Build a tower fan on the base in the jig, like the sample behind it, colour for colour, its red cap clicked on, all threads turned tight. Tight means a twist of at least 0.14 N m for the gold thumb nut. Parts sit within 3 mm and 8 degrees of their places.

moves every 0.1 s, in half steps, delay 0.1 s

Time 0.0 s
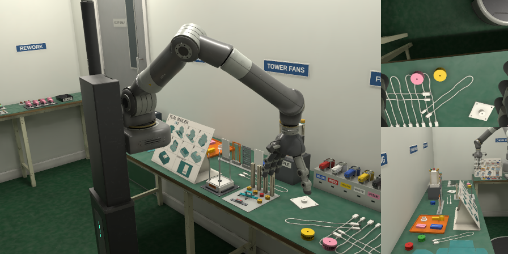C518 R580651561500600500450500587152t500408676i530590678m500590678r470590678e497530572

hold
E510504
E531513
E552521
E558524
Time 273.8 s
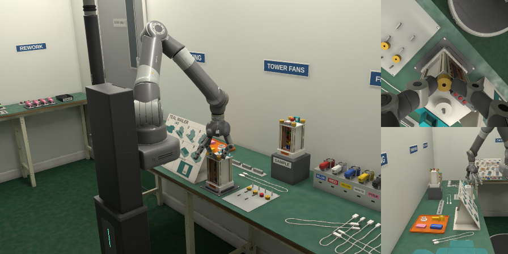C518 R526670671500600501401500515017t500478676i530605672m500519677r470604673e458530682

Rt500504498i500502499m500495498r500502499
Rt500500499m500500499r500503498
R498500499500472500500t500498500m500502500
R499500497500428500500m500502500
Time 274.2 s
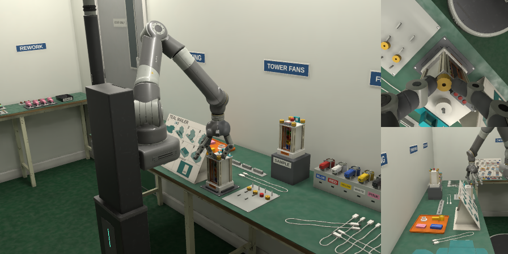C518 R526670671500600501401500511019t500477676i530606671m500519678r470604672e458530682

R501500498500404500500
R500500500500398500500r500501500
R499498502500396500500e535470453
R499498502500396500500
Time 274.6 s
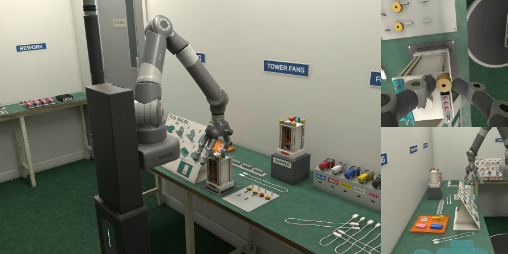C518 R526670671500600501413500451022t500476676i530606672m500521678r470606671e464524674

R500500500500396500500
R500500500500398500500i500506496r500505496
R500498500500426500500t500499500i500507495m500501500r500511492
R500500500500468500500i500507495r500512491
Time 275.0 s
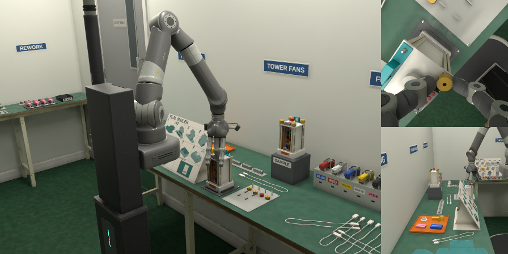C518 R526670671500600500482500402022t500476676i530609670m500521678r470608670e471519665

R500500500i500505496m500501500r500509493
Ri500505496r500505496
Rt500501500i500513490r500507494
Rt500505500i500514489m500496500
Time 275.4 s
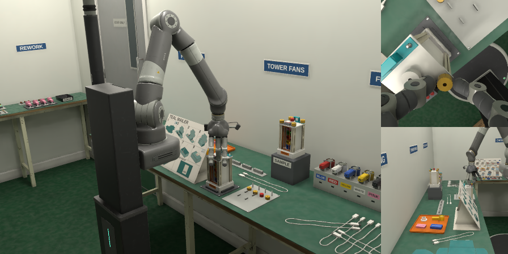C518 R526670671500600500489500401024t500475676i530611668m500522678r470619662e472519663

Rr500505496
R498500499500528500500m500496500
R498500499500570500500t500502499i500502498m500497499r500500499
R500500500500596500500t500505498i500497503m500492497r500496503
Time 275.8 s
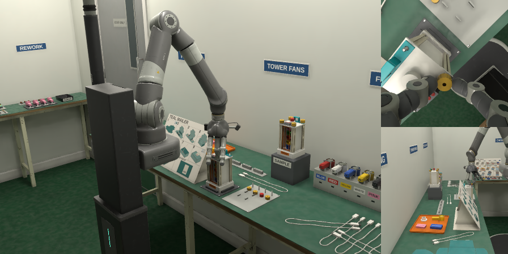C518 R526670671500600500473500404019t500478676i530624657m500520678r470625657e471519664

R500502500500604500500t500509496i500493506m500487495r500493506
R501500498500604500500i500493506r500492506
R501500498500604500500t500510496i500492506m500487495r500492506
R501500498500604500500i500492506r500492506
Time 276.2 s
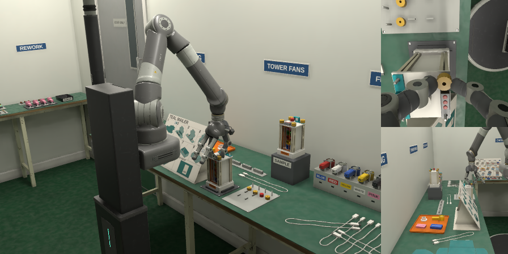C518 R526670671500600501412500452017t500478676i530618663m500518677r470617663e465523673

R501500498500604500500i500492506r500492505e466534543
R501500498500576500500t500510497i500492505r500492505
R499498497500532500500i500492505r500492505
R499500497i500494504r500492505
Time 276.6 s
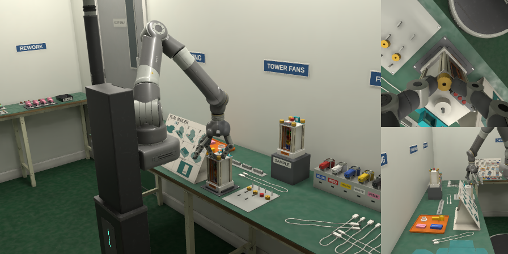C518 R526670671500600501401500514017t500478676i530608670m500518677r470607669e458530682

Rt500509497i500493504m500489496r500492505
Rt500510497i500495502m500488496r500492504
Rt500505498i500499500m500494498r500499500
R501500498497500501500t500499500i500505498m500501500r500505497
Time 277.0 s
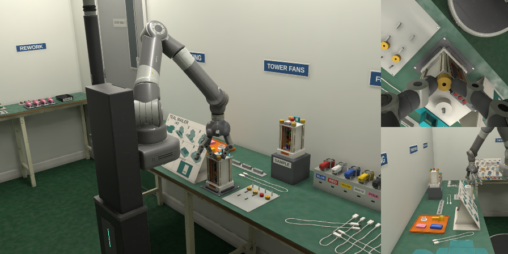C518 R526670671500600501401500514017t500479676i530600674m500518677r470598675e458530682

R501500498497472501500t500498500m500502500
R498500499500430500500t500497500i500502499m500502500
R499500497500404500500i500500499
R500500500500396500500i500499500
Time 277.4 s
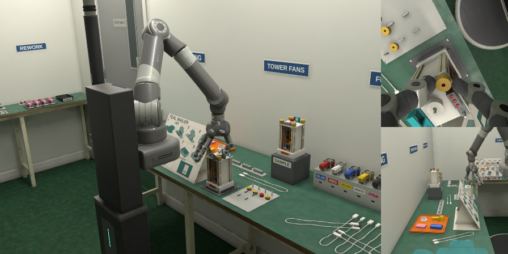C518 R525670671500600500402500479022t500476676i530604673m500521678r470603672e460528679

R501500503500396500500i500499500
R499498502500396500500i500499500
R500498500502396501500i500511493m500501500r500510494
R501500498502398501500i500522486r500514491
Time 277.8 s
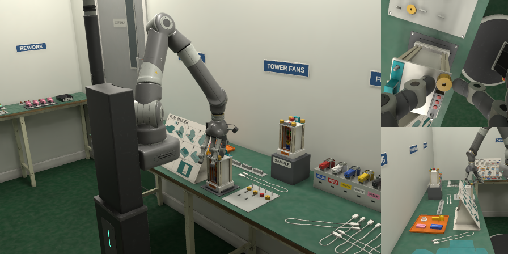C518 R525670671500600500448500414023t500475676i530596677m500521678r470604671e467522669

R500500500500426500500i500522485r500514490
R500500500500468500500m500501500r500511491
Ri500507495r500508494
Ri500505496
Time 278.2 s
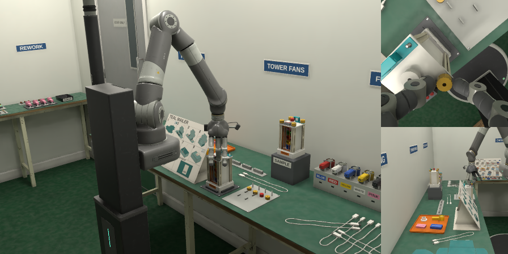C518 R526670671500600500490500400024t500475676i530614666m500522678r470620660e471519663

Rt500501500i500510492r500503498
Rt500505500m500496500
hold
R500498500500528500500t500505500m500496500
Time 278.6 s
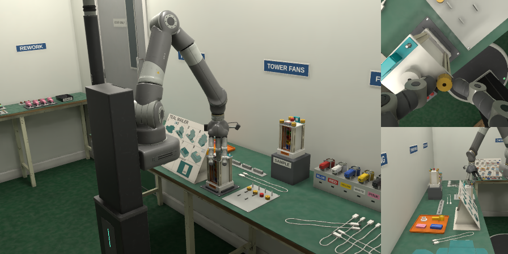C518 R526670671500600500489500401021t500477676i530622659m500521678r470624657e471519663

R498500499500570500500t500502499m500498499
R498500499500596500500t500505498i500500499m500494498r500498501
R500500500500604500500t500508497i500496503m500489496r500494505
R502500501500604500500t500510496i500492506m500487495r500491507e473522541
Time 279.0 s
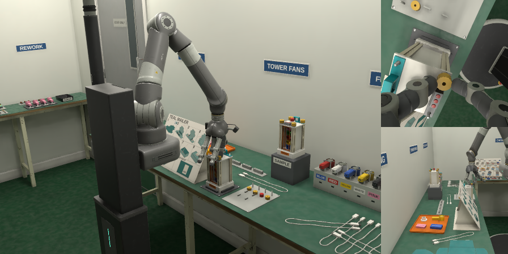C518 R525670671500600500439500421018t500478676i530621661m500519677r470621660e468521668

R501500498500604500500t500511496i500493505m500487495r500493506
R501500498500604500500i500496503r500495504
R499500497499604502500i500499501r500497502
R499498497500576500500
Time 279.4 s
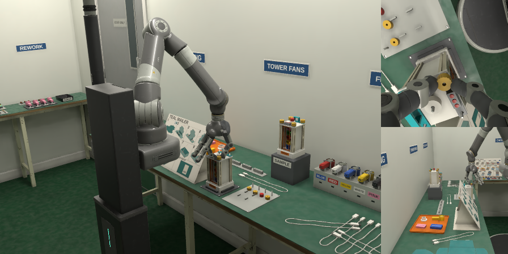C518 R526670671500600500402500480016t500479676i530608670m500518677r470611668e461527678

R501498498500532500500
hold
Rt500509497i500499500m500489496r500501499
Rm500488496r500502498
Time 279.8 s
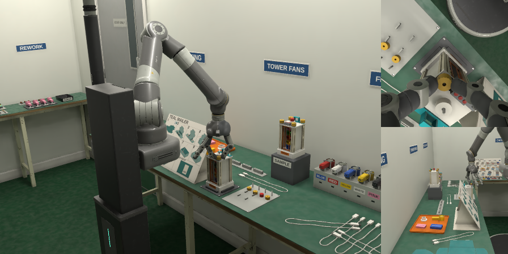C518 R526670671500600500401500514016t500479676i530609670m500518677r470606672e458531683

Rt500505498m500494498r500501499
Rt500499500i500502499m500500499r500502499
R498500499498472499500t500498500m500502500
R498500499498430499500t500498500m500502500
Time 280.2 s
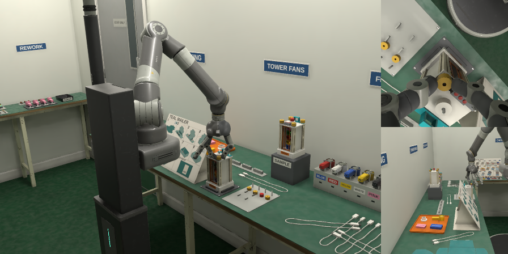C518 R526670671500600500401500511019t500478676i530609669m500520677r470603674e458530682

R500500500500404500500
R500500500502396501500r500501499e538464445
R500500500500396500500
R500498500500398500500
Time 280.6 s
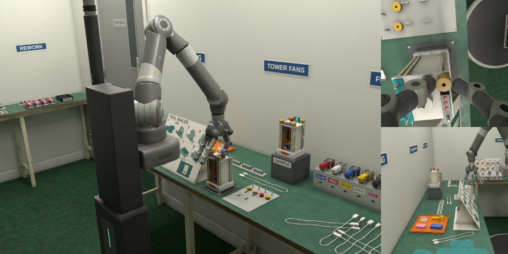C518 R526670671500600500413500450022t500476676i530609669m500521677r470605672e464524674

R500498500500398500500
R500500500500398500500
R500500500500424500500t500499500i500505497r500508495
R500500500500468500500
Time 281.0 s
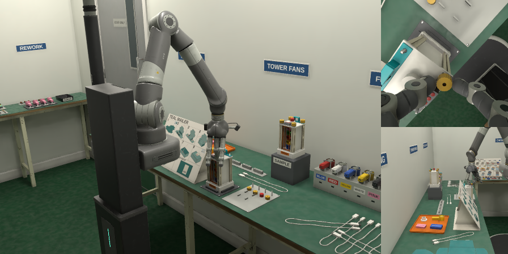C518 R526670671500600500482500402022t500476676i530609669m500521677r470601674e470520665

Ri500507495m500501500r500511492
hold
Rt500501500i500507494m500501501r500511492
Rt500505500i500510491m500497501r500517486
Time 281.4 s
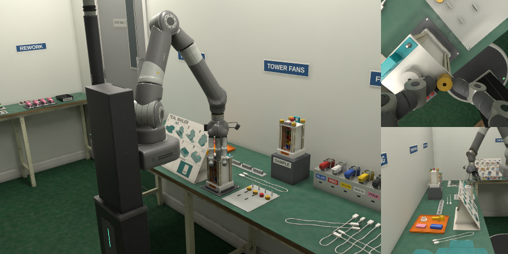C518 R526670671500600500489500401023t500475676i530615665m500522677r470608670e471519663

Ri500509492
R500498500501528503500t500501500m500499500
R500500500501570503500t500504499i500505496m500494498r500506495
R500500500500596500500t500506497i500499500m500490496r500501499
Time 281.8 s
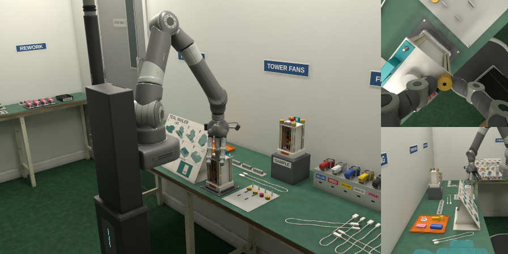C518 R526670671499600500473500404020t500478676i530621661m500521679r470619662e471519664

R498500499498602499500t500509497i500494504m500487495r500496503
R500500500500604500500t500509496i500492506m500487495r500491507
R501500498500604500500t500510496i500492506m500487495r500492506
R499500497500604500500i500492505r500492506
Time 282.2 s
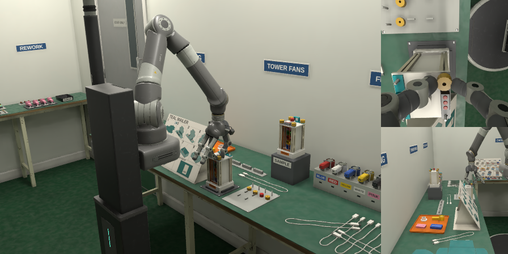C518 R526670671500600501412500452017t500479676i530615665m500519678r470615665e465524673

R499498497498602499500t500509497i500492505r500492505e466530543
R500498500498574499500i500492505r500493504
R500500500500532500500i500492505r500495503
Ri500492505r500494503
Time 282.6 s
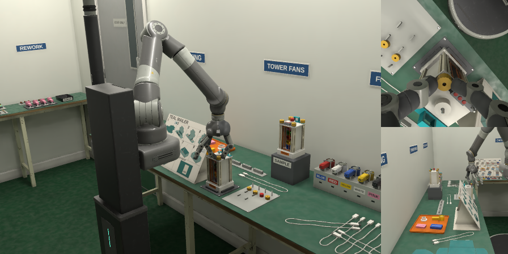C518 R526670671500600500401500511017t500479676i530607670m500519678r470606671e458530682

Ri500492504r500494503
hold
Rr500495502
Ri500498501m500488496
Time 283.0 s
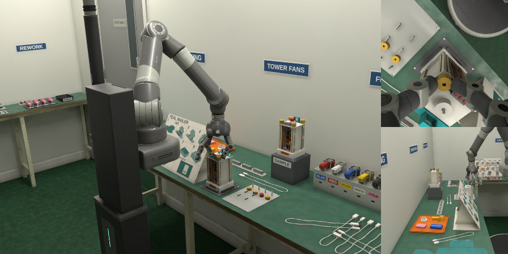C518 R526670671500600500401500514017t500479676i530596676m500518678r470598675e458530682

Rt500504498i500499500m500494498r500499500
Rt500499500i500501500m500501500r500503499
R498498499500472500500t500498500m500502500
R499498497500430500500t500498500m500503500
R501500498500404500500m500502500
R502500501500396500500
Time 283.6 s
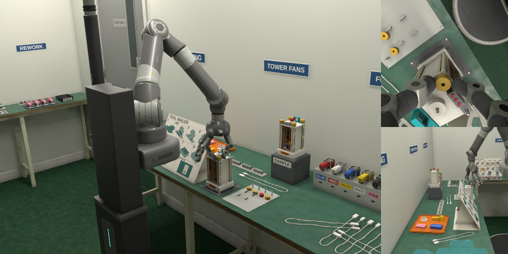C518 R525670671500600500400500498021t500476676i530597676m500520678r470600674e460527679

R499500502500396500500
R500500500500396500500
R500498500500396500500i500513492r500512493
R500498500502398501500i500514492m500501500r500512492
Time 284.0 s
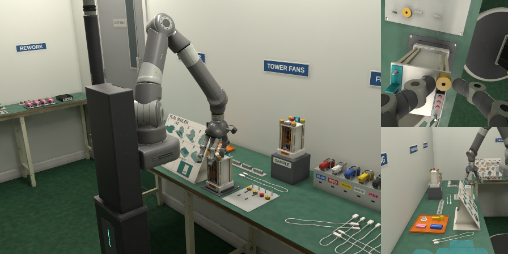C518 R525670671500600500432500427023t500475676i530597676m500521678r470600674e467522669

R500500500502426501500i500515490r500514491
R500500500500468500500i500514491r500512491
Ri500511492r500510493
hold
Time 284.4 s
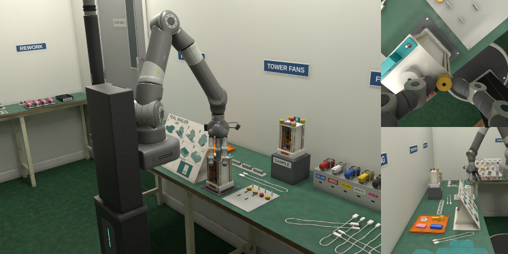C518 R526670671500600500490500400024t500475676i530614665m500522678r470616664e471519663

Rt500501500i500506495r500506495
R501500498t500505500m500496500
Ri500503497r500502498
R500500500500528500500m500496500
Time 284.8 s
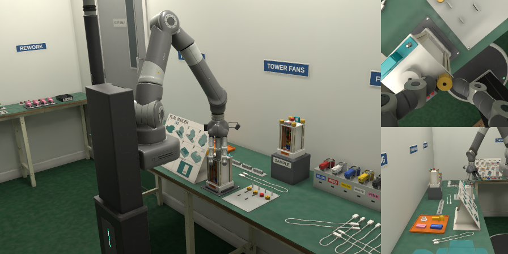C518 R526670671500600500490500401022t500476676i530623658m500522678r470624658e471519663

R501500498500572500500t500502499m500497499
R500500500500596500500t500505498i500495504m500492497r500496504
R500502500500602500500t500509496i500493506m500487495r500493506
R501500498500604500500i500492506r500493506
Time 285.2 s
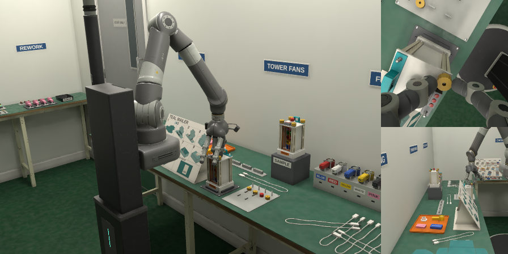C518 R525670671500600500447500415018t500478676i530623658m500519678r470624658e468521668

R500500500500604500500t500510496i500492506m500487495r500492506
R498500499500604500500i500492506r500492506e468528544
R499500497498604499500t500510497i500492505r500492506
R501500498498576499500i500492505r500492505
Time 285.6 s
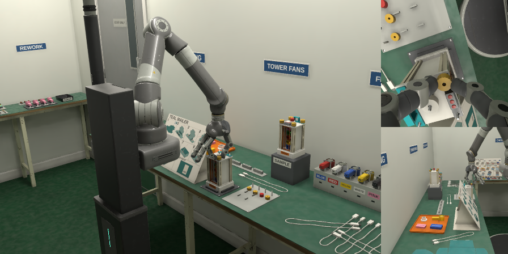C518 R526670671500600501402500480016t500479675i530613666m500518677r470614666e461527678

R500498500500532500500i500492505r500492505
Ri500492505
Ri500492505r500494503
Ri500492504
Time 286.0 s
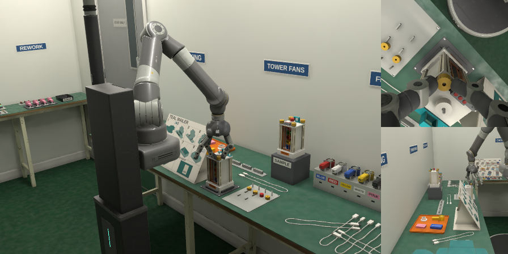C518 R526670671500600500401500515016t500479676i530604672m500518677r470605672e457530683

Rr500496502
Rt500509497m500488496r500496502
Rt500504498i500501500m500494498r500499501
Rt500499500i500503499m500500499r500502499
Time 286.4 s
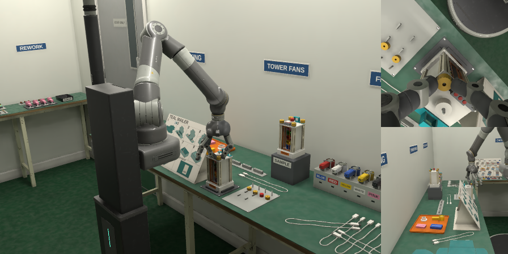C518 R526670671500600500401500514016t500479676i530596676m500518677r470599675e458530682

R500500500500472500500t500498500m500502500
R501500498500430500500t500498500m500503500
R499500497500404500500m500502500
R500500500500396500500
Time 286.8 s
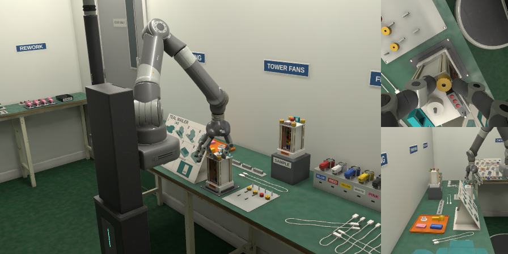C518 R526670671500600500402500479022t500476676i530599675m500521677r470601673e460528679

R499500502500396500500
R499498502500396500500
R500498500500398500500
R501500498500398500500i500511494r500509494
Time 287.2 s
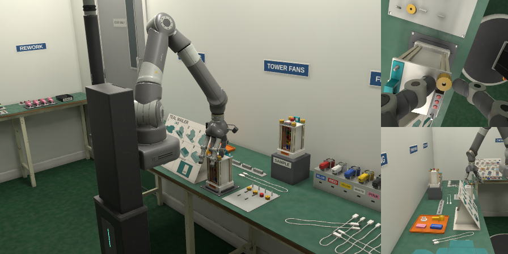C518 R525670671500600500448500415022t500476676i530599675m500521677r470602673e467522669

R500500500500424500500t500499500i500516490m500501501r500515490
R500500500500468500500i500515490r500516489
Ri500512491r500512492
Ri500508494r500507495
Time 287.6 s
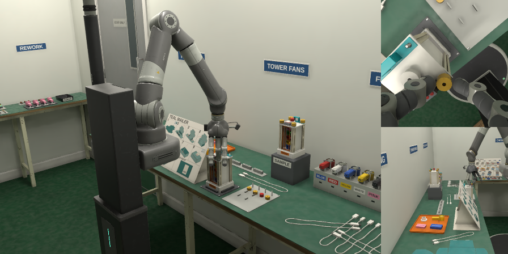C518 R526670671500600500490500401024t500475676i530614665m500522678r470616664e471519664

Rt500501500i500509493m500499500r500506495
Rt500505500m500495500
Rm500495500
R500500500501528503500t500502499m500498499
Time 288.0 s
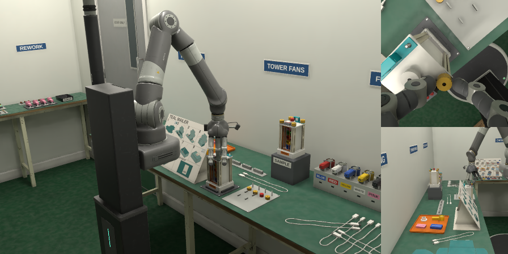C518 R526670671500600500489500401022t500476676i530624658m500521678r470622660e471519664

R500500500501570503500t500504498i500499501m500494497r500501499
R500500500500596500500t500507497i500494505m500490496r500497503e478514528
R500500500498604499500t500508497i500491508m500488496r500493506
R500498500500604500500t500509497i500492507m500487495r500491507
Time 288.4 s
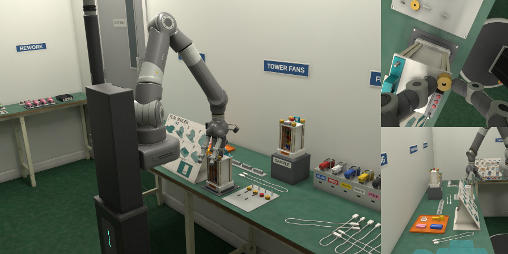C518 R525670671500600500438500421017t500478675i530621660m500518677r470620661e468521668

R500498500500604500500i500492506r500491506
R501500498500604500500i500492506m500487495r500493505
R500500500498602499500i500494504r500493504
R501498498498574499500t500509497r500492505
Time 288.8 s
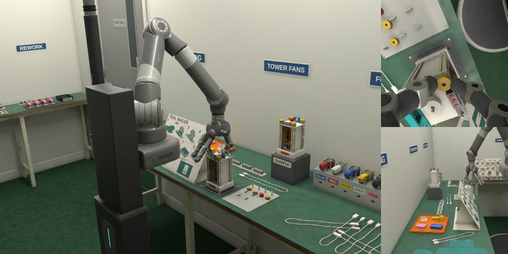C518 R526670671500600501400500490017t500478675i530609669m500518677r470610669e461527678

R501498498500532500500
Ri500497502r500494503
Rt500508497i500495503m500489496
Rr500497501
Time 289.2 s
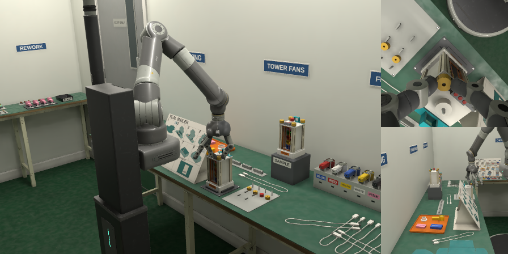C518 R526670671500600500401500515017t500478675i530607671m500518677r470601674e458531683

R498498499t500504499i500500499m500494498r500501500
Rt500499500i500504498m500501500r500503499
R498500499500472500500t500498500m500502500r500502499
R498500499500428500500t500498500m500502500
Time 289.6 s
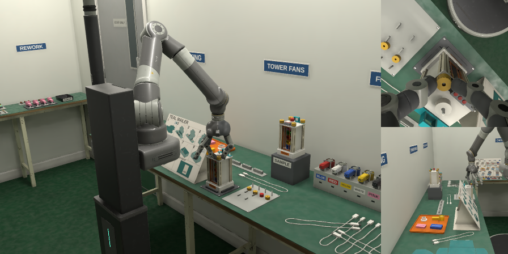C518 R526670671500600500401500514018t500477676i530606671m500519678r470602674e457530682

R501500498500404500500e534462450
R500498500500396500500
R500498500500396500500i500501499
R500500500500396500500
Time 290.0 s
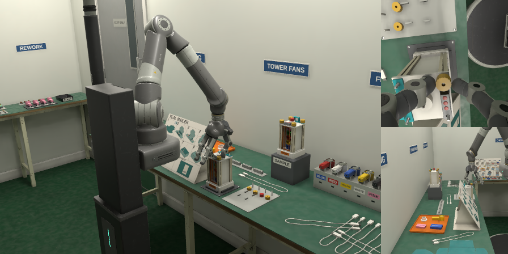C518 R525670671500600500419500442022t500475676i530608670m500521678r470602673e464524673

R500500500500396500500i500500499
R500500500500398500500i500503498r500502499
R500500500500426500500i500509494m500501500r500512493
R500500500502468501500r500512492
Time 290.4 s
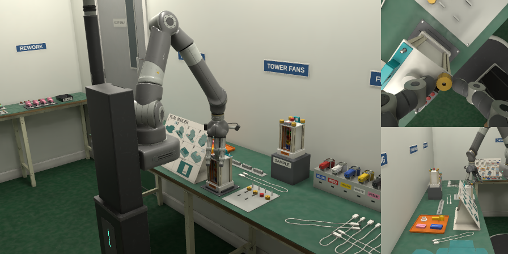C518 R526670671500600500482500402022t500475676i530604673m500521678r470603672e470519664

Rm500501500r500509494
R500500500500500500500i500505496r500504496
Ri500505496r500505496
Rt500501500i500509493r500507495
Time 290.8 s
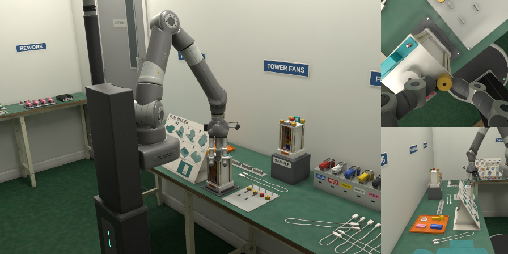C518 R526670671500600500490500400023t500475676i530613667m500522678r470612668e472519663

Rt500505500i500512490m500496500r500513489
R500500500500502500500
R498500499500530500500m500496500
R498500499500572500500t500502499i500502498m500497499r500505495
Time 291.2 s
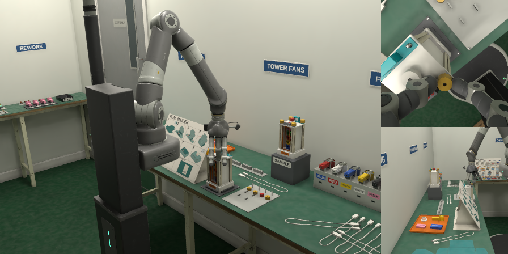C518 R526670671500600500486500401019t500478676i530623658m500520678r470619662e472519663

R500500500500596500500t500504498i500497503m500493497r500501499
R500500500500602500500t500508496i500492507m500489495r500496503
R500500500500604500500i500490508m500488495r500494505
R501500498500604500500t500509497i500491507r500494504
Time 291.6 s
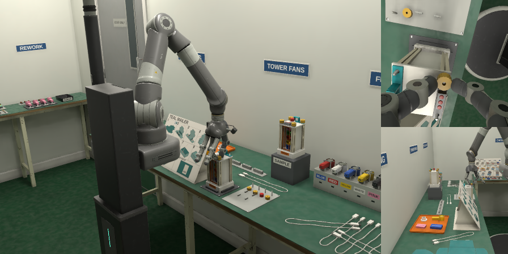C518 R525670671500600501431500428017t500478676i530621661m500519677r470617664e466522670

R501498498500604500500i500492506r500496503
R501498498499602502500i500493504r500497502
R501498498500576500500i500495503r500495503
R501498498498532499500i500497502r500497502
